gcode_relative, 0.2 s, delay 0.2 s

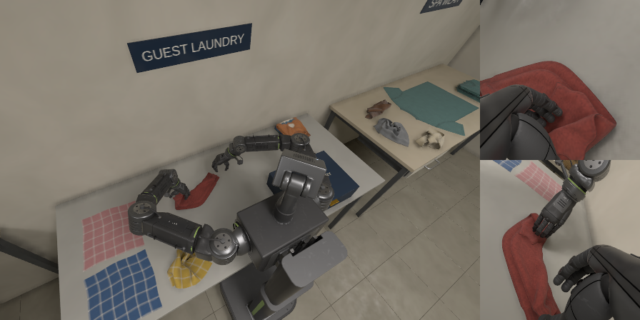R 518 11 151, 0 0 -100, 34 94 0, 37, tips 13 15 105, 18 64 105, 3 64 105, -11 65 102, -23 66 92. L 523 271 46, 17 38 -91, 27 87 41, 69, tips 13 2 104, 17 -80 106, 3 -80 105, -11 -80 102, -23 -78 90. Base. Camera -147 306 1116, 54 -34 -77, -48 -88 5

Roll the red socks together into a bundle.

T1 G91 G1 X0.0 Y0.0 Z0.0 A0.0 B0.0 C0.0 S36.7
T2 G91 G1 X-1.1 Y2.3 Z-4.8 A-5.7 B1.8 C0.3 S69.5
